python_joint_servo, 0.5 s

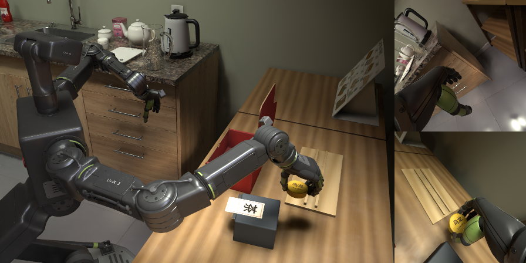R joints 105 63 -88 69 -97 67 -152, 602 -466 126, 9 16 -98, 95 -30 4, 50, tips 15 14 124, 21 79 126, 4 80 126, -12 72 122, -27 74 109. L joints 111 51 -106 128 69 -106 112, 416 261 34, -7 11 -99, -73 -68 -2, 75, tips 15 -2 125, 21 -92 126, 4 -92 126, -13 -93 122, -28 -94 108. Torso joints 247. Base. Camera 27 -1043 755, 36 78 -51, 91 -42 1
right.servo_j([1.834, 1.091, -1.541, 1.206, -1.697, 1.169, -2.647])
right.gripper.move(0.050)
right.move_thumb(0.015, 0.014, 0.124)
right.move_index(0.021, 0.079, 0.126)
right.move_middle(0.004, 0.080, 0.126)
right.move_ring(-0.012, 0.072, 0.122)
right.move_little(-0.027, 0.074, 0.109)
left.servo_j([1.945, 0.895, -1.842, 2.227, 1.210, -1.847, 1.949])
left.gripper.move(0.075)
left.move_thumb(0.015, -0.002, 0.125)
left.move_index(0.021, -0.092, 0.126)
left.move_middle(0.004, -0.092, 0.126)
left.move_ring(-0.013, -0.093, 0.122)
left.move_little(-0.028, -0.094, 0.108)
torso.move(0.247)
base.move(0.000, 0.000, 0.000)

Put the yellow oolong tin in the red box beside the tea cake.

right.servo_j([1.901, 1.363, -1.502, 1.760, -1.810, 1.385, -2.248])
right.gripper.move(0.036)
right.move_thumb(0.015, 0.028, 0.122)
right.move_index(0.021, 0.069, 0.124)
right.move_middle(0.004, 0.073, 0.125)
right.move_ring(-0.012, 0.073, 0.122)
left.servo_j([1.943, 0.894, -1.843, 2.224, 1.209, -1.846, 1.948])
left.move_index(0.021, -0.091, 0.126)
left.move_ring(-0.012, -0.093, 0.122)
base.move(0.000, 0.000, 0.001)
